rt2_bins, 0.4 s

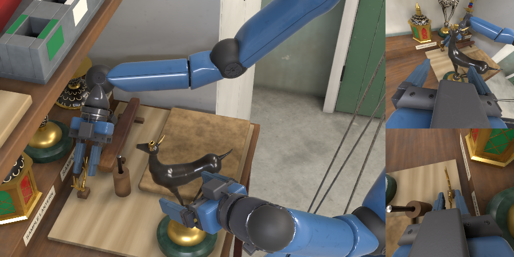R 724 -177 78, 35 62 -70, 87 -49 0, 27. L 549 126 278, 39 -82 -41, -90 -43 0, 94. Base. Camera 741 825 1118, -20 -70 -68, -96 27 1

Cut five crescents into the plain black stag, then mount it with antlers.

0 136 142 111 128 128 128 182 128 128 128 128 128 128 1 128 128 128
